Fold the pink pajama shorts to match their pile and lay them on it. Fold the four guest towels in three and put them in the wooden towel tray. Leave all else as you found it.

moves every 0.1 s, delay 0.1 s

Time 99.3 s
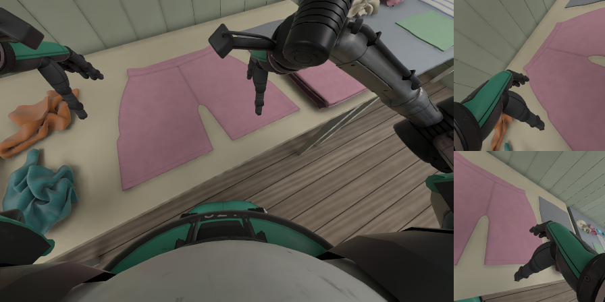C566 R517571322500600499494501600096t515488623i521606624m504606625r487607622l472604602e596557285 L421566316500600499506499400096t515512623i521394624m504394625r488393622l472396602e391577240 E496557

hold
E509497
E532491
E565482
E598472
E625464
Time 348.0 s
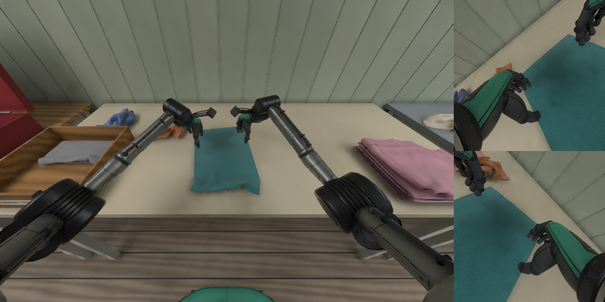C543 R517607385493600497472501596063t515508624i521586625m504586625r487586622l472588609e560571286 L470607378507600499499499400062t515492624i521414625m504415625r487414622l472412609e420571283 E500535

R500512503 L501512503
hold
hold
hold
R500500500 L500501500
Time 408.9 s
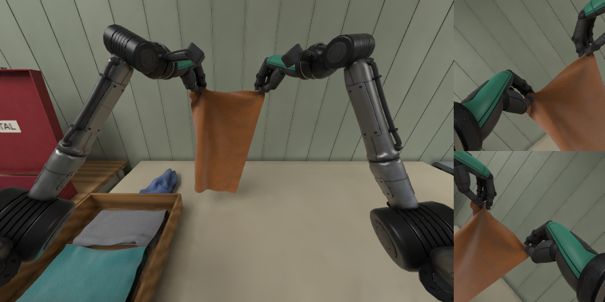C527 R525512371471577557465436568000t516548621i522557626m503555624r487551622l472553609e577559288 L480512372521577561475564427000t512455621i521441627m504442626r488451621l473449610e417553290 E500518

hold
hold
hold
hold
hold
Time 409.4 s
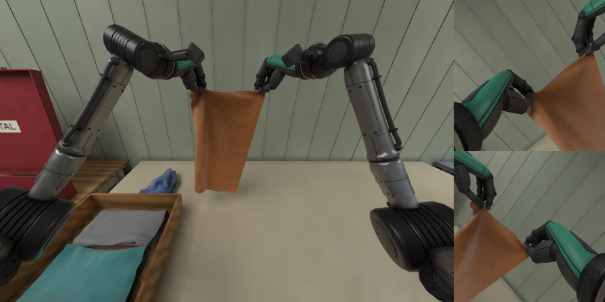C527 R525512371471577557465436568000t516548621i522557626m503555624r487551622l472553609e577559288 L480512372521577561475564427000t512455621i521441627m504442626r488451621l473449610e417553290 E500518

hold
hold
hold
B494496500
B484488500
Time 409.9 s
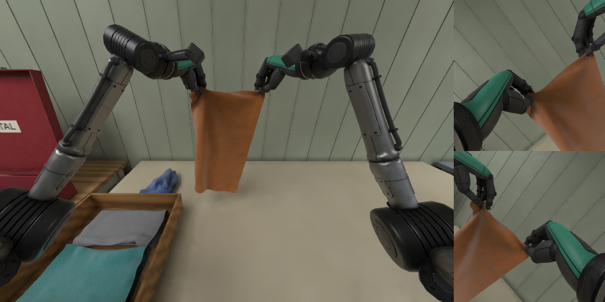C527 R525512371471577557465436568000t516548621i522557626m503555624r487551622l472553609e577559288 L480512372521577561475564427000t512455621i521441627m504442626r488451621l473449610e417553290 E500518

B474480500
B466474500
B461471500
B460470500
R499500500 B463472500
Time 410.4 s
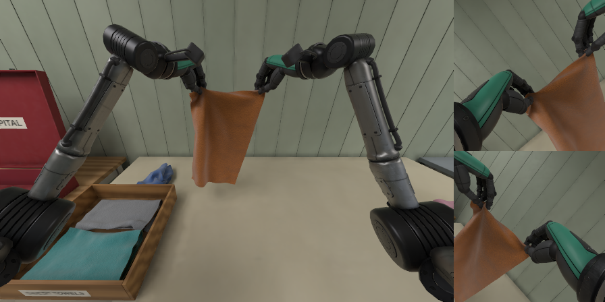C526 R525512371471576558465436568000t516548621i522557626m503555624r487551622l472553609e575559290 L480512372521577561475564428000t512455621i521441627m504442626r488451621l473449610e415553293 E500518

B469477500
B479484500
B489492500
hold
hold
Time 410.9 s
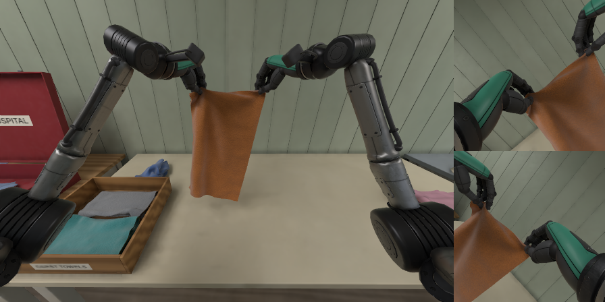C526 R525512371471576558465435568000t516548621i522557626m503555624r487551622l472553609e576559289 L480512372520577561475564428000t512455621i521441627m504442626r488451621l473449610e417553291 E500518

hold
hold
hold
hold
hold
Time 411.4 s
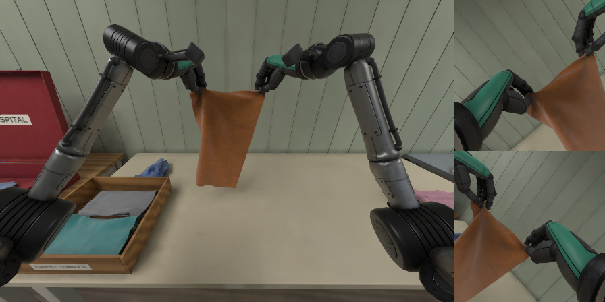C527 R525512371471576558465436568000t516548621i522557626m503555624r487551622l472553609e577559288 L480512372521577561475564427000t512455621i521441627m504442626r488451621l473449610e417553290 E500518

hold
hold
L500499499
hold
hold
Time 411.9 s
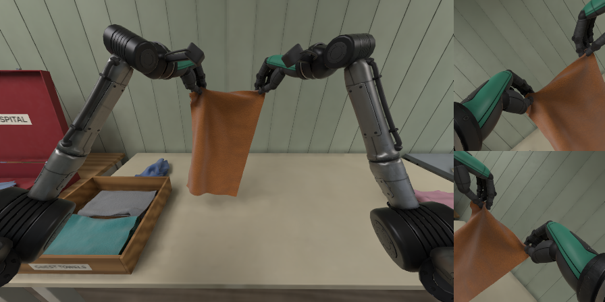C527 R525512371471577557465436568000t516548621i522557626m503555624r487551622l472553609e577559288 L480512372521577561475564427000t512455621i521441627m504442626r488451621l473449610e417553290 E500518

L500500500
hold
hold
hold
hold
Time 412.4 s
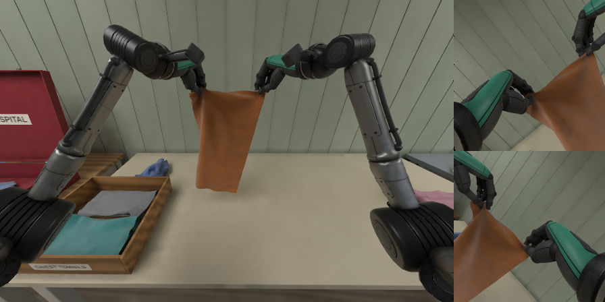C527 R525512371471577557465436568000t516548621i522557626m503555624r487551622l472553609e577559288 L480512372521577561475564427000t512455621i521441627m504442626r488451621l473449610e417553290 E500518

hold
hold
hold
R500500509 L500499509
R500500520501500501500 L499500520501500500500
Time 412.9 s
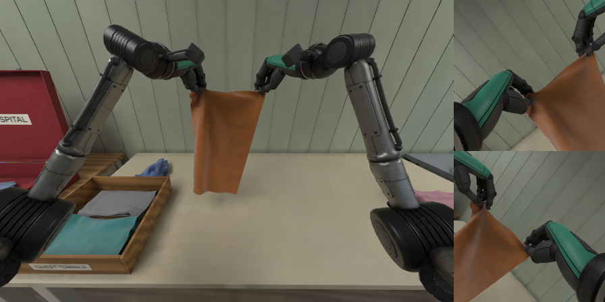C527 R525512372471577558465436568000t516548621i522557626m503555624r487551622l472553609e577559288 L480512373521577561475564427000t512455621i521441627m504442626r488451621l473449610e417553290 E500518

R500501531502500501500 L499501531502500499500
R500501537502500501500 L499501537503500499500
R500502539502500501500 L499502538503500499500
R500502537503500501500 L498502536503500499500
R500502534503501502500 L499503534503500499500
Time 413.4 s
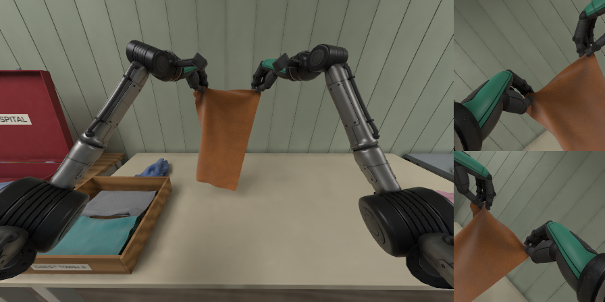C527 R526513389470575559465434566000t516548621i522557626m503555624r487551622l472553609e572553290 L480513390522575563476566429000t512455621i521441627m504442626r488451621l473449610e423550292 E500518

R500502532503501502500 L500503533503500499500
R500504531 L499504531503499499500
R501505530503500501500 L499505529503499499500
R501507528 L500507527503500499500
R500510526502501501500 L500510526
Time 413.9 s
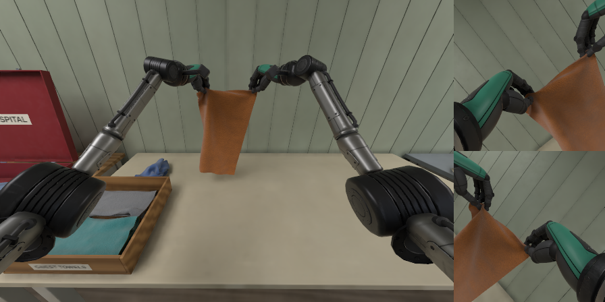C527 R526515406468572562467430564000t516548621i522557626m503555624r487551622l472553609e564545293 L480515407523572566477569432000t512455621i521441627m504442626r488451621l473449610e431544294 E500518

R500517524 L500518524i499527488
R500524521 L500524521
R500524516 L500524516
R500518511 L500518511
R500508505 L500509505
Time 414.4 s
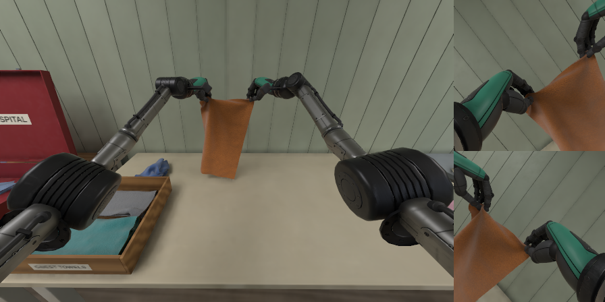C527 R526526417468571563468430563000t516548621i522557626m503555624r487551622l472553609e557537294 L480525417523571566477570433000t512455621i521441627m504442626r488451621l473449610e439540295 E500518

hold
R500499499
hold
hold
hold
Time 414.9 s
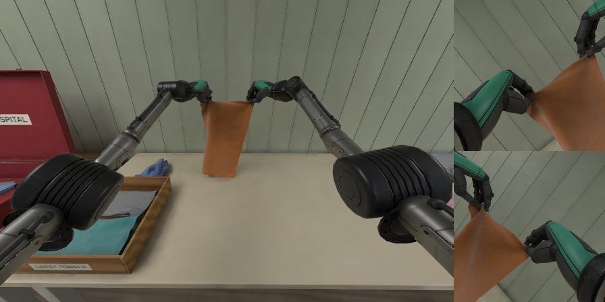C527 R526527418468571563468429563000t516548621i522557626m503555624r487551622l472553609e556536294 L480527418523571567477571433000t512455621i521441627m504442626r488451621l473449610e440541295 E500518

hold
hold
hold
hold
hold
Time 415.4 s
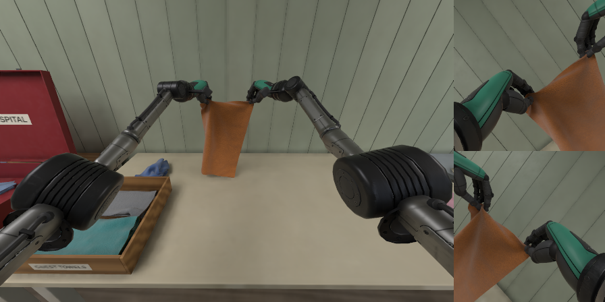C527 R526527418468571563468429563000t516548621i522557626m503555624r487551622l472553609e556536294 L480527418523571567477571433000t512455621i521441627m504442626r488451621l473449610e440541295 E500518

hold
hold
hold
hold
hold
